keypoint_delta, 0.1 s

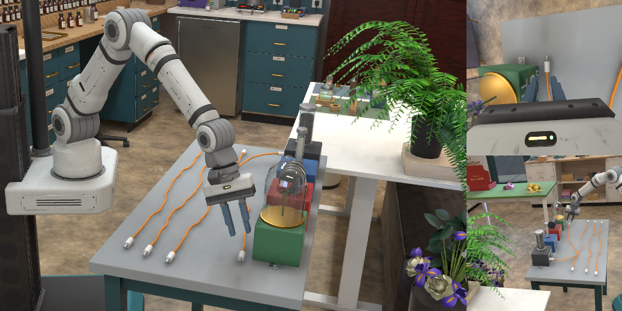R 51 625 1119, 30 92 -24, -94 33 9, 26. Camera 687, 2 37 93, 100 -6 0

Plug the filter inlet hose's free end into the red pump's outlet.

R497507489500499496501500499
